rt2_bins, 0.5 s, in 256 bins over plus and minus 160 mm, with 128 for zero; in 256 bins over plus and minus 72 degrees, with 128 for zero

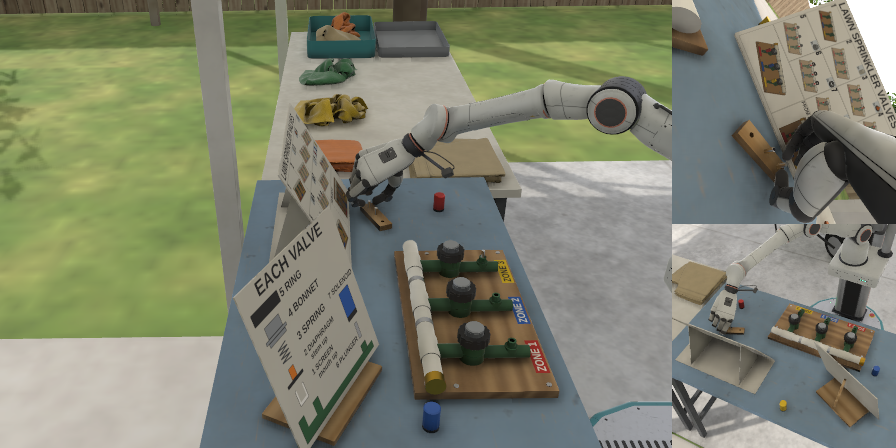R 842 -406 870, 26 -33 -91, 90 43 10, 8, tips 25 45 155, 25 88 157, 8 62 105, -14 57 94, -30 55 84. Base. Camera 887 1140 1723, 2 -86 -51, -100 -2 -1

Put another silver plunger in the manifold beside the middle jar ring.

0 128 128 128 128 128 128 255 128 133 128 129 121 128 128 128 128 128 128 128 128 128 128 128 128 128
